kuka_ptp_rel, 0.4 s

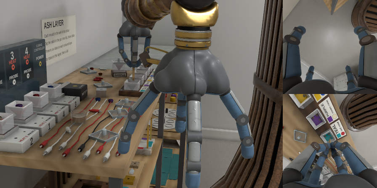R joints 53 75 -118 127 60 -78 -14, 465 -169 132, 0 0 -100, -10 99 0, 0, tips 0 -9 178, 12 0 179, 0 9 178, -12 0 179. L joints -5 51 96 114 -52 -100 -18, 335 654 139, 0 0 -100, 0 -100 0, 195, tips 0 110 179, 110 0 179, 0 -110 179, -110 0 179. Torso joints 481. Camera 407 1224 399, 2 -96 -27, -100 -2 3

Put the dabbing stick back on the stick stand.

R: PTP_REL {A1 0.06, A2 1.26, A3 0.84, A4 -0.20, A5 1.53, A6 0.39, A7 -0.76}
L: PTP_REL {A1 -0.01, A2 -0.02, A3 0.05, A4 -0.01, A5 0.05, A6 0.03, A7 -0.01}
